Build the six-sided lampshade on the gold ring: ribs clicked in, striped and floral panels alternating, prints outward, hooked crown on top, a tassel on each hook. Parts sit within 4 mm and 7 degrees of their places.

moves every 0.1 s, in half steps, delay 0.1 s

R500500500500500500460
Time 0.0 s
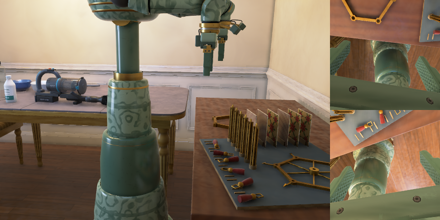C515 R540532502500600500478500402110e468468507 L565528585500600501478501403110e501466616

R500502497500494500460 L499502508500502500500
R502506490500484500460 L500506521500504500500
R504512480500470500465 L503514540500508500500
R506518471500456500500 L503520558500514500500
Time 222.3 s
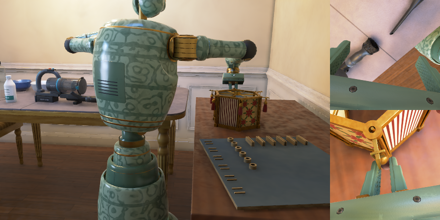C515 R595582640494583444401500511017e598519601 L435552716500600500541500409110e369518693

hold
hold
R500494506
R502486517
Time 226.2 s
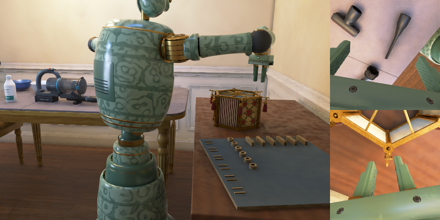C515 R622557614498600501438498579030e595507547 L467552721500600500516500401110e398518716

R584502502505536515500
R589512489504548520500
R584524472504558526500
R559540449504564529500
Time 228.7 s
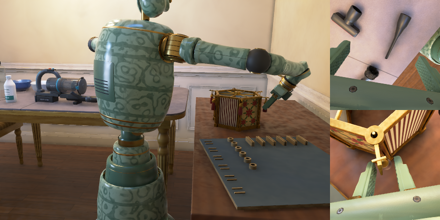C515 R620582583453581534559500581030e588524523 L467552721500600500516500401110e398518716

R498500501500500500481
hold
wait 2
R500498500500500500494
R500498500502500499500
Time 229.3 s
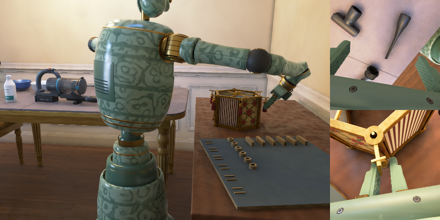C515 R620582584453581534559501581016e588524523 L467552721500600500516500401110e398518716

R500496500
R500496500
R500494500
hold
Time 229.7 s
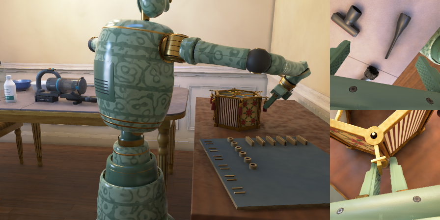C515 R620582584453581534559500581016e587524523 L467552721500600500516500401110e398518716

hold
hold
R496502501500508503500
R494504502500516503500
hold
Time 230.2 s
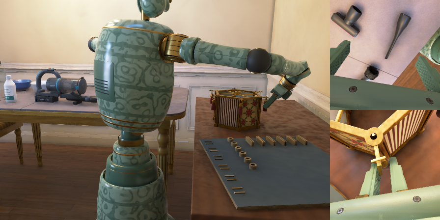C515 R619582584454581536562501579016e587524522 L467552721500600500516500401110e398518716

R499500498500504500500
hold
hold
R499500498500500500515
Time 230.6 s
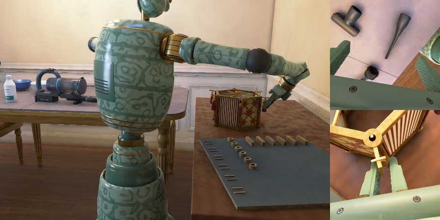C515 R619582584455581537565501576016e586524521 L467552721500600500516500401110e398518716

hold
hold
R500498500
hold
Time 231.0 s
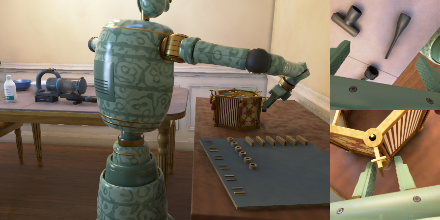C515 R619582584455581537565501576031e586524521 L467552721500600500516500401110e398518716

hold
Re498514501
Re498522501
Re497524500
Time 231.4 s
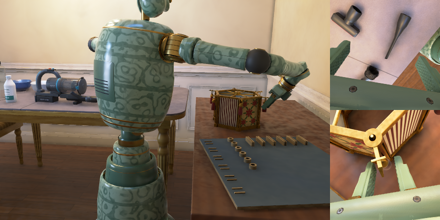C515 R619582584455581537564501576031e586526521 L467552721500600500516500401110e397518716

Re497520500
R502496499e497520503
R511488491
R521478482
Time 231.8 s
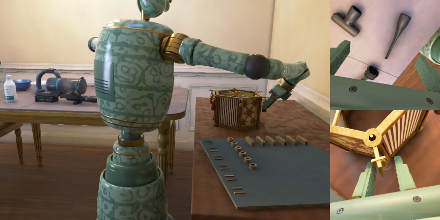C515 R619582584455581537564501576031e585530521 L467552721500600500516500401110e397518716

R538460470
R544444465
R535430473
R520426483
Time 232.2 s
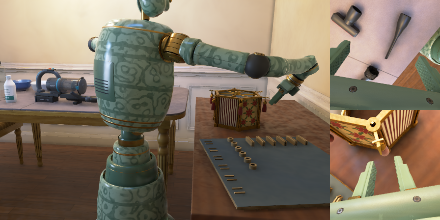C515 R627572577455581538565501576031e588526524 L467552721500600500516500401110e398518716

R509440492e507486508
R502464496e501502504
R500484500e500504503
hold
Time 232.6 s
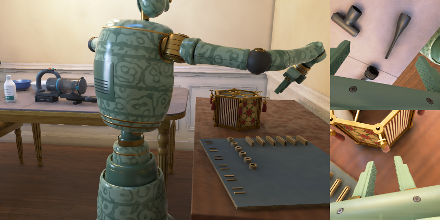C515 R629561576455581538565501576031e588525525 L467552721500600500516500401110e397518716

hold
R499500498
hold
hold
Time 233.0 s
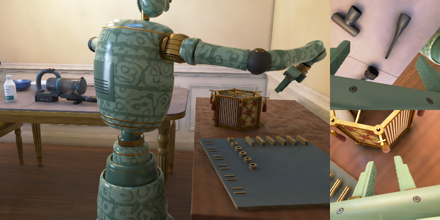C515 R629561576455581537564501576031e588525525 L467552721500600500516500401110e398518716

hold
hold
hold
hold
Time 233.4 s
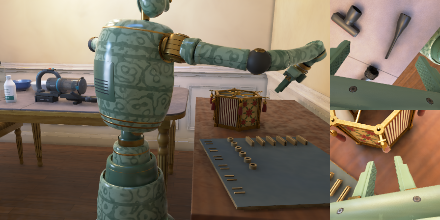C515 R629561576455581537564501576031e588525525 L467552721500600500516500401110e398518716

done
